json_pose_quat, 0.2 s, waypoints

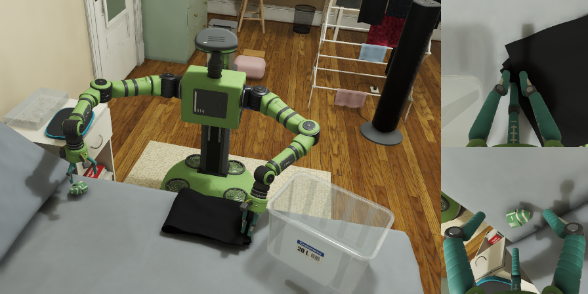R 525 -451 124, 0 0 -100, 98 -18 0, 102. L 601 259 51, 47 -13 -87, -3 -99 14, 21. Camera 1692 281 1222, -80 -11 -58, -18 98 6
{"right": {"position": [0.525, -0.451, 0.124], "rotation": [0.000, -0.768, -0.641, -0.001], "gripper": 0.102}, "left": {"position": [0.601, 0.259, 0.051], "rotation": [0.069, 0.968, 0.003, 0.241], "gripper": 0.021}}

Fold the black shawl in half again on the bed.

{"right": {"position": [0.526, -0.451, 0.124]}, "left": {"rotation": [0.070, 0.967, 0.004, 0.244], "gripper": 0.011}}
